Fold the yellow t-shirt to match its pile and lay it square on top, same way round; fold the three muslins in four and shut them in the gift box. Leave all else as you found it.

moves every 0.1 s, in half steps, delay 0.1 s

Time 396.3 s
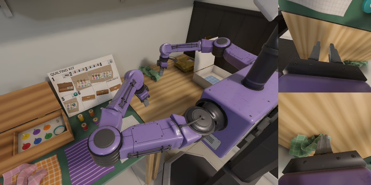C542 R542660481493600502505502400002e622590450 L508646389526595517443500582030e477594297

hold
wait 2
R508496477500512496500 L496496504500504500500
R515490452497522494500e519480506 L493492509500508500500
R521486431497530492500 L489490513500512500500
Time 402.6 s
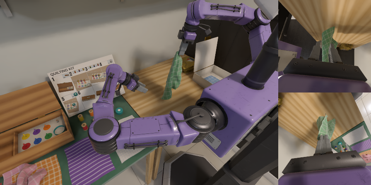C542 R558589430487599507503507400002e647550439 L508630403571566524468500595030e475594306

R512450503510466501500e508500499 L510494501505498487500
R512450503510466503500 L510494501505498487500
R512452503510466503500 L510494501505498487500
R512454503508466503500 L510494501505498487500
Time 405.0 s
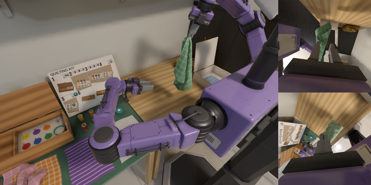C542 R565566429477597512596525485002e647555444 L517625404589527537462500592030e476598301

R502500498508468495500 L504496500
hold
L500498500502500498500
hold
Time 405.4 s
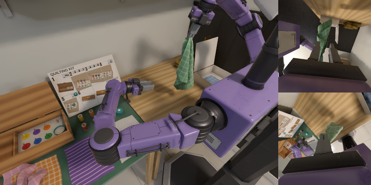C542 R565566428477597512597523505002e645557444 L518624404590522538461500592030e476599300

hold
hold
hold
hold
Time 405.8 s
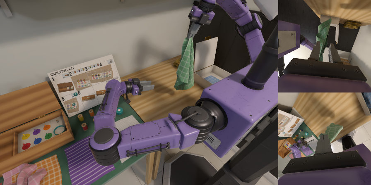C542 R565566428477597512597522506002e645557444 L518624404590521538461500592030e476599300

hold
hold
hold
hold
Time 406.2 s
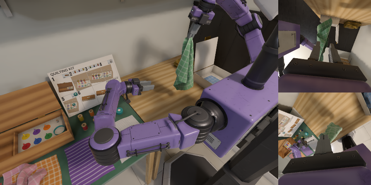C542 R565566428477597512597522506002e645557444 L518624404590521538461500592030e476599300

R500500500500498500500
hold
hold
hold
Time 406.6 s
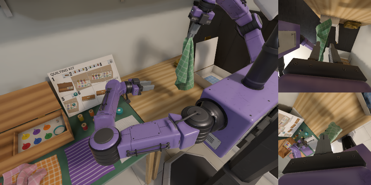C542 R565566428477597512597522507002e645557445 L518624404590521538461500592030e476599300

hold
hold
hold
hold
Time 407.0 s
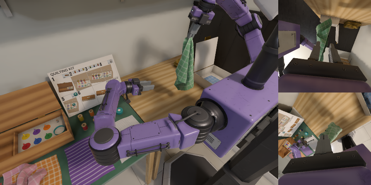C542 R565566428477597512597522507002e645558445 L518624404590521538461500592030e476599300

hold
hold
hold
hold
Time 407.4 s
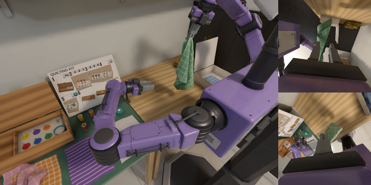C542 R565566428477597512597522507002e645557445 L518624404590521538461500592030e476599300

hold
hold
hold
hold
hold
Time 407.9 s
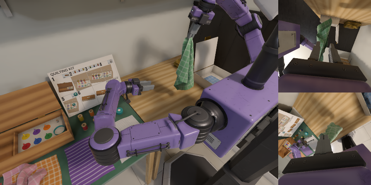C542 R565566428477597512597522507002e645557445 L518624404590521538461500592030e476599300

hold
hold
hold
hold
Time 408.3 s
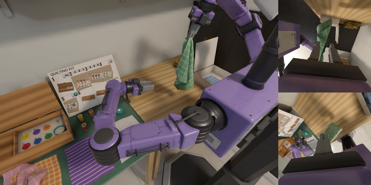C542 R565566428477597512597522507002e645557445 L518624404590521538461500592030e476599300

hold
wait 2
R500500500500488500500 L508496503500502498500
R500500500500476500500 L517494508500504498500
R500500500500466500500 L525490511500506498500
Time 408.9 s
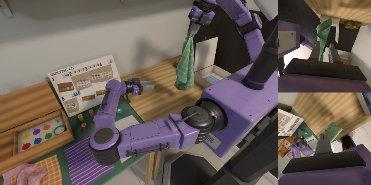C542 R565566428477597511597522509002e645558445 L518624404590520538462500592030e476599300

R500500500500462500500 L528490513500508498500
R500500500500460500500e499512508 L528490513502508498500
R500500498500460500500 L527490511502508496500
R500500498500460500500 L527490511502508496500
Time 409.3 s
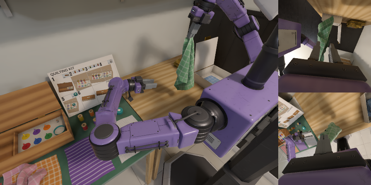C542 R565566428475597506593522529002e644560446 L522622406592519534465500594030e475599304

R502500500500460500500 L527490511502508496500
R502500500500460500500e502508504 L525490511502508498500
R500500502500460500500 L525490511502508498500
R500498500500460500500 L525488511500508498500
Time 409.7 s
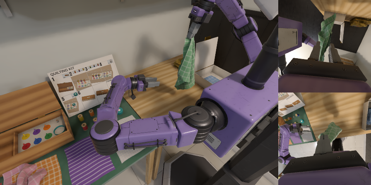C542 R565566428474597500583522550002e644562447 L527620408594517530470500595030e474599308

R500498498500460500500 L527488511500508496500
R500498498500460500500e500504502 L527490511500508496500e499508526
R500500500500460500500 L528490513502508496500
R500500500500460500500 L525490511502508498500
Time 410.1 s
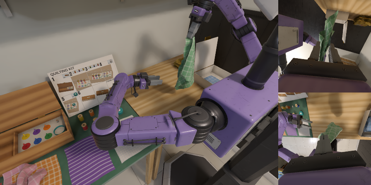C542 R565566428475597495572522565002e644563448 L531619409595516526474501597030e474599312

R500500500500460500500e496504502 L525490511502508498500
R500500500500460500500 L525490511502508498500
R500500500500460500500e498500500 L527490511500508496500
R500500500500460500500e500496498 L527490511500508496500
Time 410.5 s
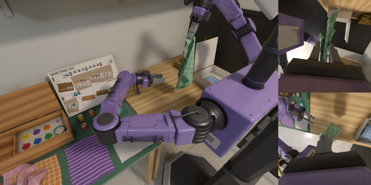C542 R565566428477597489554522581002e643564448 L535617411597514521479500598030e474600317

R500500500500460500500 L527490511500506496500
R502500500500460500500e500494496 L527490511502506498500
R502500500500460500500 L525490511502506498500
R500500500500462500500e499492494 L526490513502508498500
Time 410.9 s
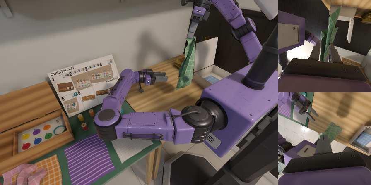C542 R565566428479597485538522590002e642563448 L539616413598512518482500598030e474600320

R500500500500462500500 L523490512502508496500
L519492508
R500498500500484500500
L504498502
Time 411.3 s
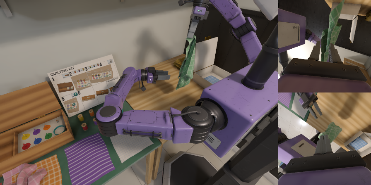C542 R565566428483597481520522595002e642562447 L543614415598510514486500599030e474600324

hold
hold
hold
hold
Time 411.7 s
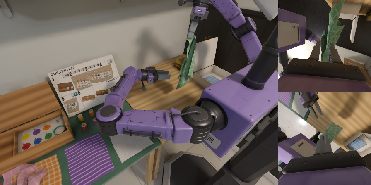C542 R565566428483597481519522596002e642562447 L543614415598510514486500599030e474600325

hold
hold
hold
hold
